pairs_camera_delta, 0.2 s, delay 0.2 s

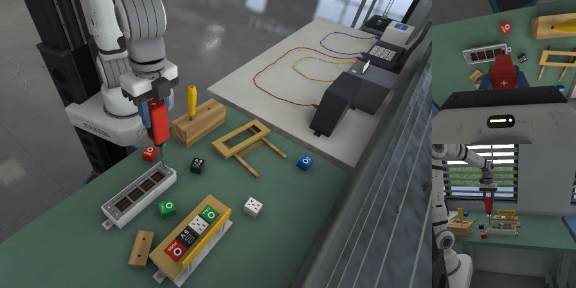R -140 -64 593, -6 68 73, 68 -51 53, 42. Camera 631, 7 -69 -72

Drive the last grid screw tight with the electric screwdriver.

position x=+1 y=+1 z=+1 rotation rx=+0.1 ry=-0.1 rz=+0.3 grip=-10
